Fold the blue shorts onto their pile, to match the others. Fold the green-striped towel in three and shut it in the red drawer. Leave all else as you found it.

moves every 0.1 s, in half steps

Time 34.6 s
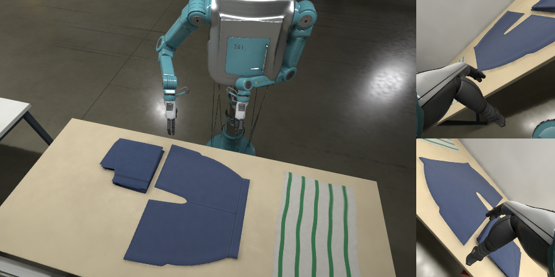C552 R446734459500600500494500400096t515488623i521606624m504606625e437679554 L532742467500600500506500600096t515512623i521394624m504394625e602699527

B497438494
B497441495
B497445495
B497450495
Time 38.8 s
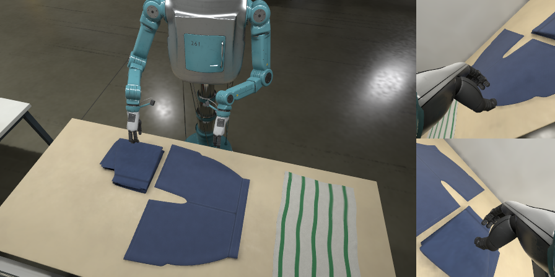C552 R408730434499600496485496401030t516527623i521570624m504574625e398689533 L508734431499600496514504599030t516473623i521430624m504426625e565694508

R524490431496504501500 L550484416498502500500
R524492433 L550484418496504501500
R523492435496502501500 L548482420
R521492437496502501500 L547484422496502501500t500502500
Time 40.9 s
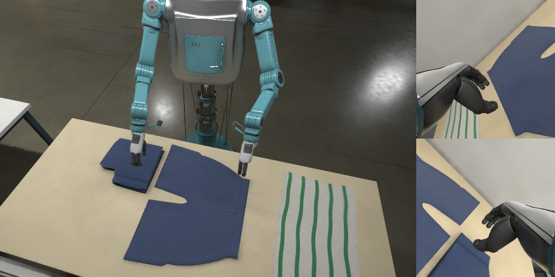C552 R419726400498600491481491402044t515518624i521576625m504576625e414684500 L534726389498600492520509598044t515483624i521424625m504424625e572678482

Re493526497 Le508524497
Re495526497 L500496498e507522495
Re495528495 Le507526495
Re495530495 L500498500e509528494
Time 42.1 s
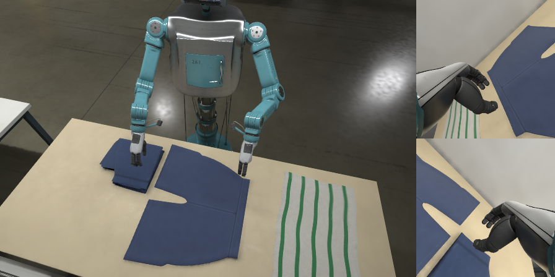C552 R419726400498600491481491402044t515518624i521576625m504576625e410704495 L534726389498600492520509598044t515483624i521424625m504424625e577697477

Re495534483 Le506532487
Re495534483 Le505532485
Re497534482 Le505532485
Re496532480 Le503532483
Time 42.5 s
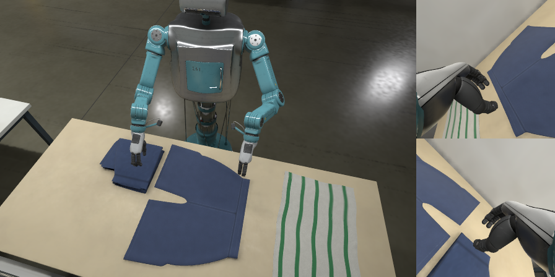C552 R419726400498600491481491402044t515518624i521576625m504576625e409712491 L533726389498600492520509598044t515483624i521424625m504424625e578704474

Re496532480 Le503532483
Re496530478 Le503530483
Re496530478 Le503530483
R500500498e497524482 L500500500e501526486
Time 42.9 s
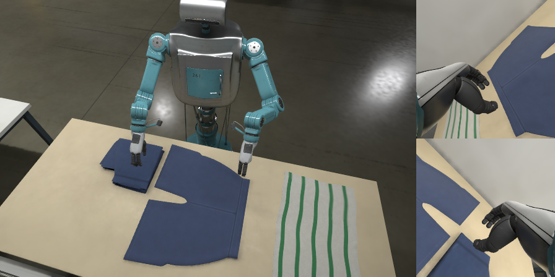C552 R419726400498600491481491402044t515518624i521576625m504576625e408718487 L533726389498600492520509598044t515483624i521424625m504424625e578711470

Re497520486 L500502500e502520487
R500500500e498516488 Le500514490
Re498514490 Le501514492
R500502500 L500502500
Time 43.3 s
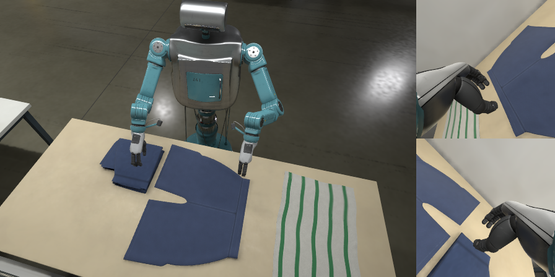C552 R419726400498600492481491402044t515518624i521576625m504576625e408722484 L533726389498600492520509598044t515483624i521424625m504424625e578714468

Re499508494 Le501508496
L500502500
hold
hold
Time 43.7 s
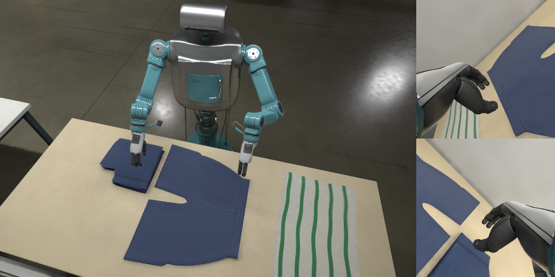C552 R419726400498600491481491402044t515518624i521576625m504576625e408723484 L533726389498600492520509598044t515483624i521424625m504424625e578715467

hold
R501506486 L498506488
R503512471500502500500 L497512472
R503516459 L496516458500502500500
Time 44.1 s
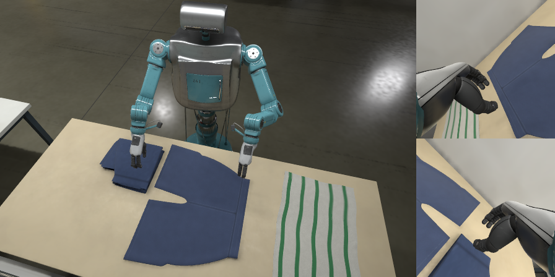C552 R419727398498600492480491402044t515518624i521576625m504576625e409722482 L533727388498600492520508598044t515483624i521424625m504424625e577715466

R504518453 L495516452
R504518446500502498500 L495518448
R506520442 L494518444498502500500
R503520440498502500500e507466472 L495520442
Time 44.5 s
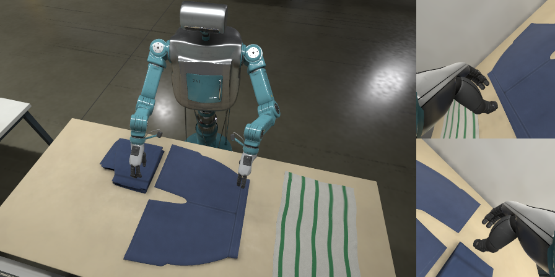C552 R420730388499600492479492403044t515518624i521576625m504576625e413717477 L532730377498600492521508598044t515483624i521424625m504424625e571711462

R504520442498502500500e505460471 L495520442498502498500
R502518445e513462471 L494520444
R505518448498502500500 L495518450498502500500
R504516457 L496514458
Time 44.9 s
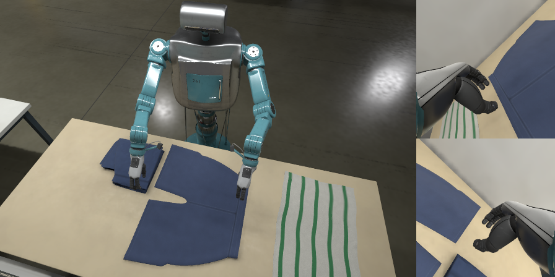C552 R421735374498600492477492403044t515518624i521576625m504576625e415709471 L531735364498600492523508597044t515483624i521424625m504424625e564705457

R504510465 L498510466
R501506482 L498506480
R499502494
hold
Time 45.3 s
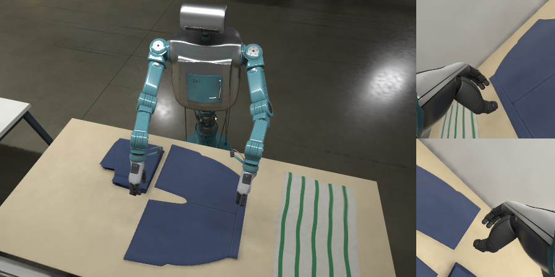C552 R421736370498600492477491403044t515518624i521576625m504576625e418705468 L531736359498600491523509597044t515483624i521424625m504424625e560702454

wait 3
R500500500
hold
R500498500e497506496 L500498500e502506498
Re497512494 Le503512495
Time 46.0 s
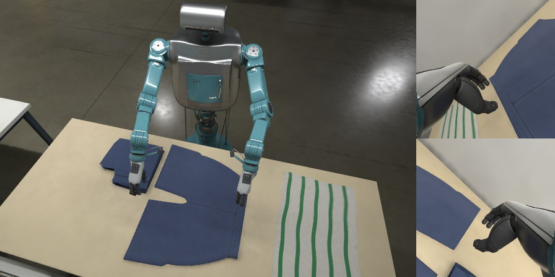C552 R421736370498600491477491403044t515518624i521576625m504576625e418705468 L531736359498600491523509597044t515483624i521424625m504424625e560702454

Re497516494 Le505516493
Re497518492 Le507518493
R500498500e494522491 Le506522491
Re494526491 Le506524491
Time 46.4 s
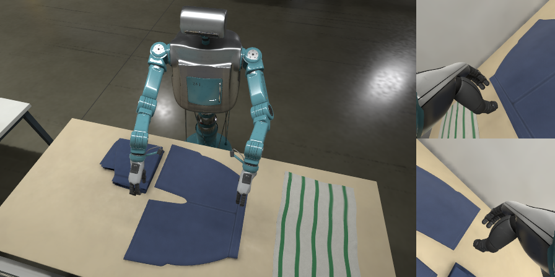C552 R421736370498600491477491403044t515518624i521576625m504576625e417710467 L531736359498600491523509597044t515483624i521424625m504424625e561706453

Re494528489 L500498500e506526489
R500498500e494530487 Le508528486
Re493532485 Le507530484
Re495532485 Le505530485
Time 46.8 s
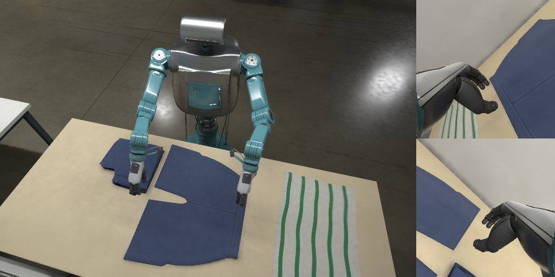C552 R421736370498600491477491403044t515518624i521576625m504576625e416716464 L531736359498600491523509597044t515483624i521424625m504424625e563713451

Re495530485 Le505528485
Re495528483 L500498500e505528485
Re495530483 Le505528483
Re494530481 Le503530483
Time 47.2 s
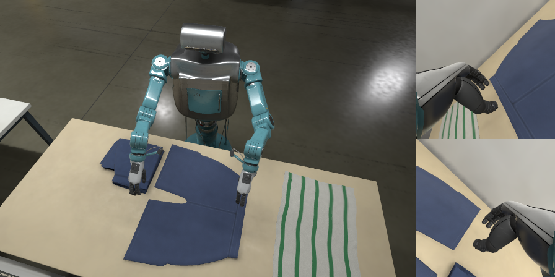C552 R421736370498600491477491403044t515518624i521576625m504576625e414723461 L531736359498600491523509597044t515483624i521424625m504424625e564719448

Re496528480 Le503530481
Re496528480 Le503528481
Re496526480 Le503526481
Re496526480 Le503526481
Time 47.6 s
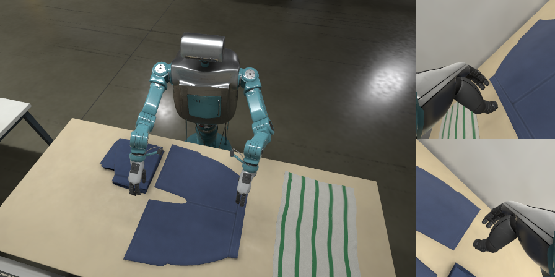C552 R421736370498600491477491403044t515518624i521576625m504576625e414729457 L530736359498600491523509597044t515483624i521424625m504424625e565725444

Re496526478 L500500500e503526481
Re498526478 Le500526480
Re498524478 Le500526480
Re498524478 L500500500e500524480
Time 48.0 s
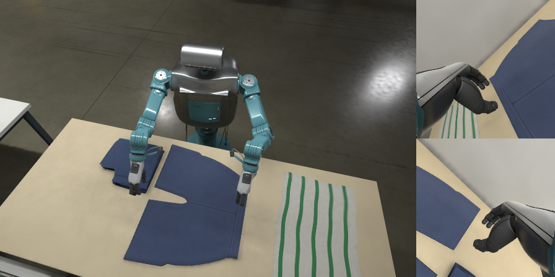C552 R421736370498600491477491403044t515518624i521576625m504576625e413735453 L530736359498600491523509597044t515483624i521424625m504424625e565731440

R500502500e498522478 Le500524480
Re498520480 Le498522480
Re499516482 L500502500e499516484
Re499512486 Le500512488
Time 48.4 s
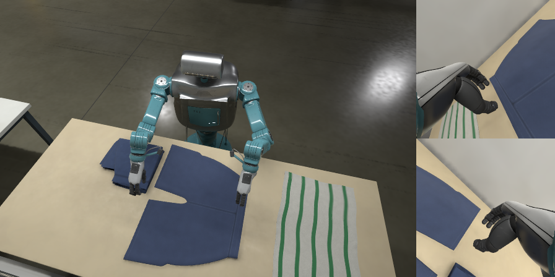C552 R421736370498600491477491403044t515518624i521576625m504576625e412739449 L531736359498600491523509597044t515483624i521424625m504424625e565735436

Re500508490 Le498510490
R500504498
Re499504494 Le499506494
R500502500 L500502500
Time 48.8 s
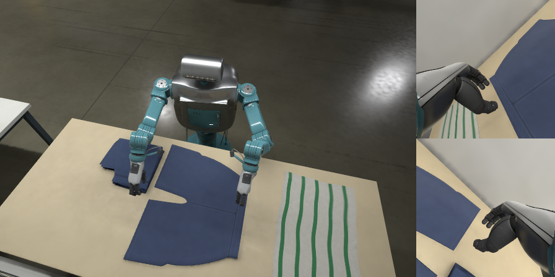C552 R421736370498600491477491403044t515518624i521576625m504576625e412740447 L530736360498600491523509597044t515483624i521424625m504424625e565737434

hold
hold
hold
hold
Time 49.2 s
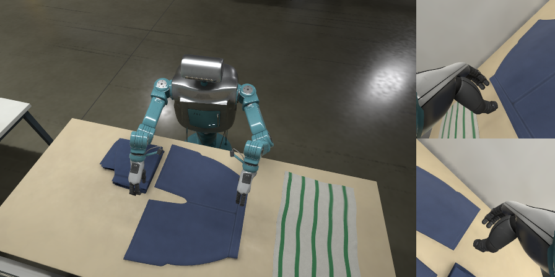C552 R421736370498600491477491403044t515518624i521576625m504576625e412741447 L531736360498600491523509597044t515483624i521424625m504424625e565737434

hold
B504503502
B514509506
B528517511
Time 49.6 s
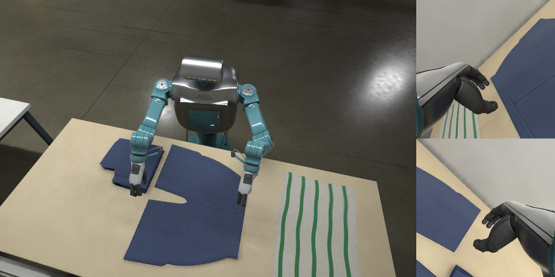C552 R423736367498600491478491403044t515518624i521576625m504576625e414741444 L533736358498600491522510597044t515483624i521424625m504424625e567737432

B539523515
B546528518
B548529519
B545527518
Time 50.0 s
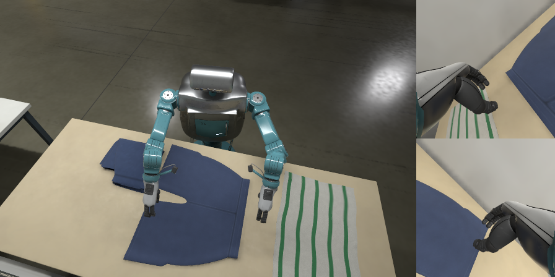C552 R443736344498600491483491402044t515518624i521576625m504576625e429741420 L553736340498600491517509598044t515483624i521424625m504424625e583737417

B537522515
B525515510
B511507504
hold
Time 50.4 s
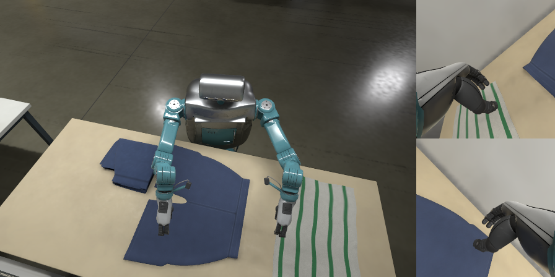C552 R456737329498600492486491401044t515518624i521576625m504576625e439741406 L566737329498600491514509599044t515483624i521424625m504424625e593737407

hold
hold
R502502498
hold
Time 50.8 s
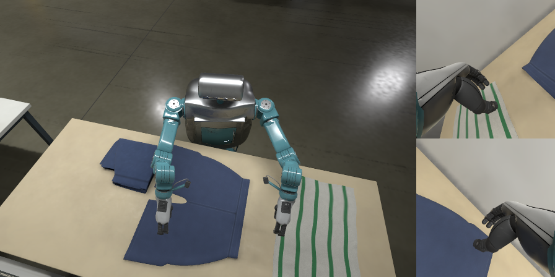C552 R455737330499600491486491401044t515518624i521576625m504576625e439741406 L565736330499600491514509599044t515483624i521424625m504424625e592737407

hold
R490508495500504498500e488502503 L490508495500498502500
R477516488500510496500e482506506 L477516490500494504500
R466524483497514494500 L467524485501492506500
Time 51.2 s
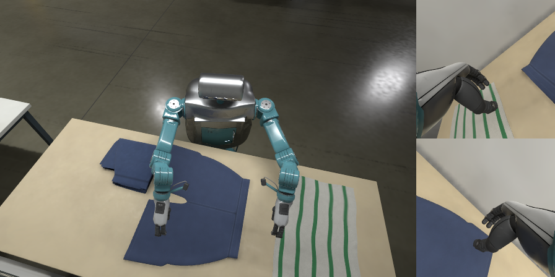C552 R452739328500600491481491402044t515518624i521576625m504576625e437741407 L562738328497600491511509599044t515483624i521424625m504424625e591738407

R462528481497514492500 L464526483501490508500
R460530480497516490500 L460530482501488510500
R456530476497520490500 L454532478501488510500
R451536474497520490500 L452536476501486510500
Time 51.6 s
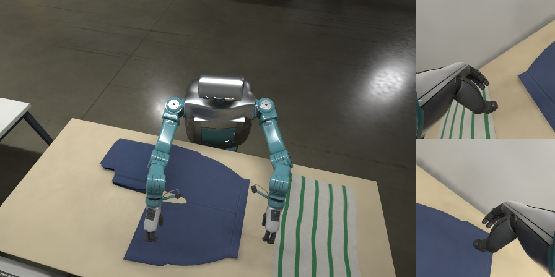C552 R443745324506599489468491406044t515518624i521576625m504576625e435744408 L552745324491599492502509600044t515483624i521424625m504424625e585740406

R448538475495522490500 L450536476499486510500
R445538473495522490500 L446538477499486512500
R447538473495522488500 L446538477501486512500
R447538473497522488500 L447538475501486512500
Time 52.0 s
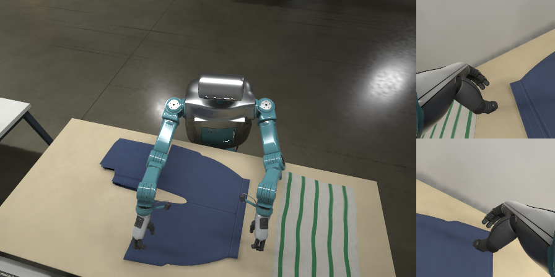C552 R432753318512598484453492412044t515518624i521576625m504576625e432746409 L541753319484598491491507599044t515483624i521424625m504424625e576742405

R448538475497522490500 L448536477499486510500
R451534474495520490500 L450536478499486510500
R454532476495520492500 L454534478501486510500
R458530478495518492500 L458530480501488508500
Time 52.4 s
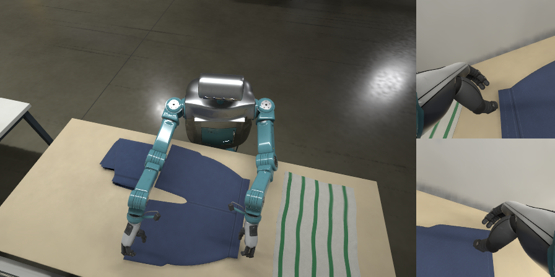C552 R423759313516597481441493419044t515518624i521576625m504576625e431744409 L532759315478597490481506598044t515483624i521424625m504424625e567742405

R462528481497516492500 L462528483499490508500e472488499
R466524483497514494500 L467524485499492508500e482486500
R475518486498512496500 L473518488499492506500e486482497
R485512491 L485512493e492490499
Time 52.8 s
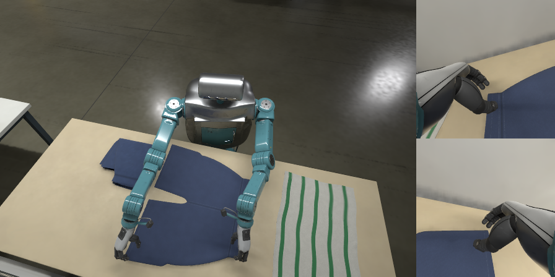C552 R416765309518596477433495426044t515518624i521576625m504576625e430741408 L524765311474596488474505596044t515483624i521424625m504424625e562738405

R496502496498502498500 Le498498498
L500500500
hold
hold
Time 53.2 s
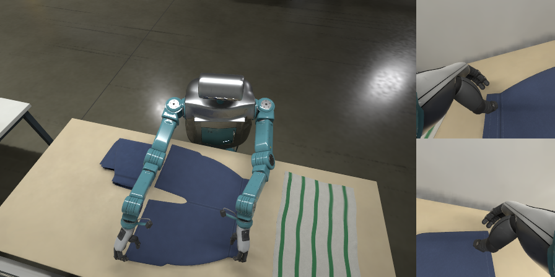C552 R415765309519595477432495426044t515518624i521576625m504576625e430741408 L524765311473596487474505596044t515483624i521424625m504424625e562738405

R498506500 L500504500
R498512500 L500512500
R498518500 L500518500e506504499
R498518500 L498520500e510504499
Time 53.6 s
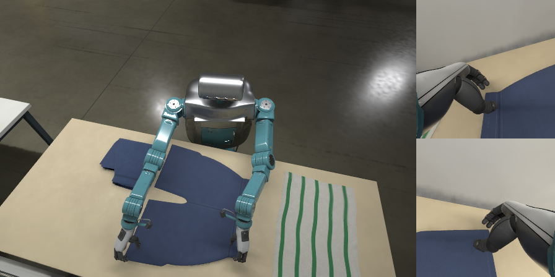C552 R415768309519595477432495426044t515518624i521576625m504576625e430742408 L523768311474596487474505596044t515483624i521424625m504424625e562739405

R498520502 L500520500e508506499
R498524502 L500522502e506508501
R498522502 L498522502e504508500
R498520502 L498522502e504506500
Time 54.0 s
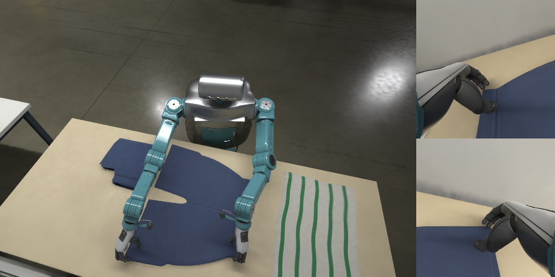C552 R415772309519595477432495426044t515518624i521576625m504576625e430745409 L523772312473596487474506596044t515483624i521424625m504424625e564740405

R498520500 L500520500e502506500
R498514500 L500514500
R500508500 L500508500
hold
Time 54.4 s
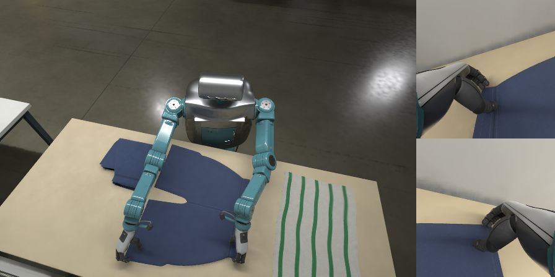C552 R414775309519595477432495426044t515518624i521576625m504576625e430746410 L523775312473596487474505596044t515483624i521424625m504424625e564741405

hold
hold
R500502500 L500502502
R500504502 L501504506t501500501
R500506502 L501506506
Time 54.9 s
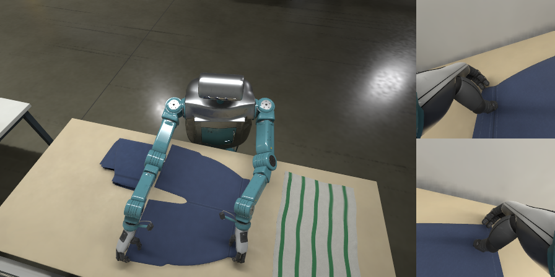C552 R415775309518595476432495426044t515518624i521576625m504576625e430746410 L523775312473596487474506596043t515482624i521424625m504424625e565742405

R500508502 L501506506
hold
Lt499502500
Lt499503500
L498506500
Rt500502501i500497500m500498501 Lt498500500i500503500m500503500
Rt500505500i500496500m500499500 L498506502t499495499m500501500
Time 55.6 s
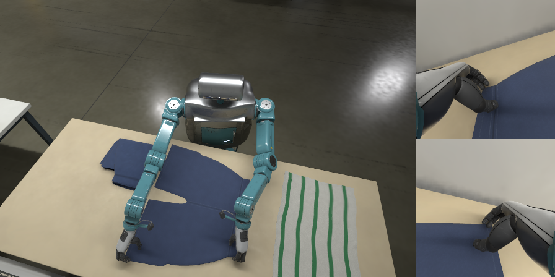C552 R415775309518595476433494426043t515518624i521576625m504576625e430747410 L523775313473596487474506596042t516481625i521424625m504424625e566743406

R502508504t501516497i500489498m500495499 L498506504t500486497i500509498m500504499
R504508504t502528492i499482495m500490497 L498506504t501475493i500515496m500508498
R502506504t502530490i499481494m500488497 L498504504t502471490i499519495m500511497
R502504504t501523492i500486496m500490498 L498502504t502477492i499515496m500510498
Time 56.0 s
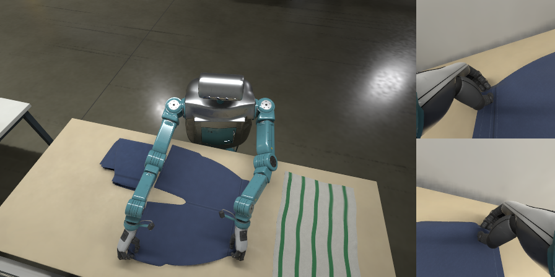C552 R415775310518595476433495426006t518541619i520558621m505567622e430748411 L523775314473596487474505596007t517458619i521440622m504432623e566744406

R502502504i500492498m500492499 L500502504t501487495i500510497m500508498
R502502504i500490498m500494500 L500502504t501489496i500510497m500507499
R502502504t501513495i499489497m500495500 L498502504t501488495i500512496m500506499
R504502504i499488496m500496500 L498500504t501487495i499513496m500505500
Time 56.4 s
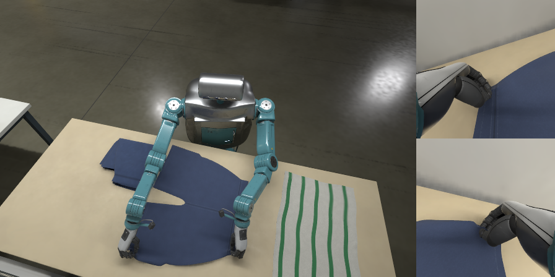C552 R416775311518595476432495426000t517544619i521558623m505559622e429750411 L523775315473596487474506596000t518454619i521441623m504440622e567745406

R504502504t501515494i499486495m500496500 L499502506i499514495m500505499
R504502504t502517492i500484494m500495499 L499502506t501485494i499516495m500506499
R504502504m500495499 L498502504t501484493i499517494
R504504504t502519491i500483493m500494498 L498502504t501483492i500518493m500506498
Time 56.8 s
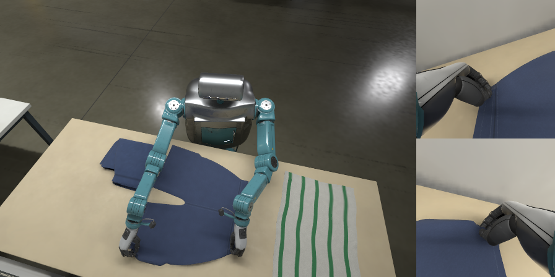C552 R417775312518595476432495426000t517544620i521557624m505557622e429751412 L523775316473596487474506596000t517454620i520441624m504443623e568746406

R502504504i499483493m500495499 L498502504t501482491i500519493m500506498
R502504504m500495499 L498502504m501507498
Rt502520491i498482493m500494499 Lm501507498
Rm500494498 Lt501485493i498515493
